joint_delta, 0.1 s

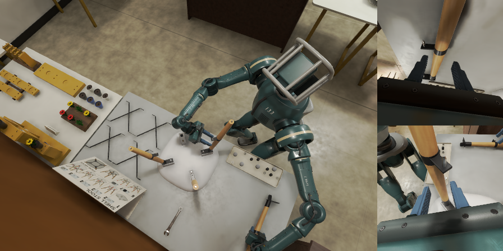R joints 83 -3 -68 48 -55 106 -96, 427 98 940, -69 42 -59, 44 89 12, 42. L joints 72 85 -86 64 -74 103 26, 288 595 778, -33 -34 -88, 74 -67 -1, 50. Torso joints 262. Base. Camera 556 455 2003, -3 -40 -91, -98 20 -6

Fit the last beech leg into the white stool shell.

L491504496508506487499500 B500500500
